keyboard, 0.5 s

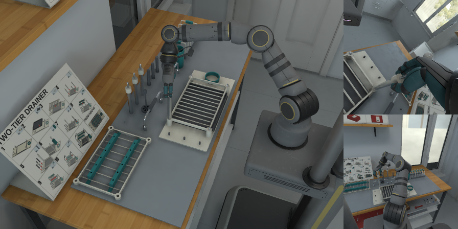R -9 941 970, 0 100 0, -17 0 -99, 22, tips 13 20 104, 20 54 105, 5 54 105. Base. Camera 1141, 0 74 67, 100 0 0

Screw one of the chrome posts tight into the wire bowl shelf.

> x18 thumb 1 15 -3 index -1 -6 -1 middle 0 -4 -2
